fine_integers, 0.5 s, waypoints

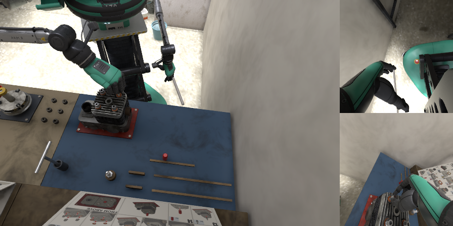R 396 -53 984, 3 4 -100, 64 77 5, 1, tips 15 35 124, 16 58 125, 7 45 67, -10 41 59, -22 41 54. L 73 212 636, -60 -27 -76, -63 -43 65, 96, tips 15 12 123, 21 -106 124, 4 -106 125, -13 -107 122, -28 -104 102. Base. Camera 811 -29 1522, -44 20 -87, 31 95 6
39586,-5317,98418,10661,29430,802,131,1507,3492,12406,1586,5779,12549,671,4467,6676,-986,4124,5891,-2169,4083,5363,7334,21246,63566,22019,-12155,-5597,9600,1507,1202,12308,2111,-10569,12423,396,-10622,12529,-1255,-10689,12155,-2812,-10441,10220,0,0,0

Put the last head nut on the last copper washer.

39689,-5343,97346,10716,29573,767,0,1599,4106,12226,1662,5259,12410,669,4460,6656,-996,4082,5934,-2129,4088,5370,7336,21244,63565,22020,-12154,-5599,9600,1507,1198,12309,2112,-10566,12424,396,-10619,12530,-1256,-10691,12154,-2813,-10440,10221,13,-3,3
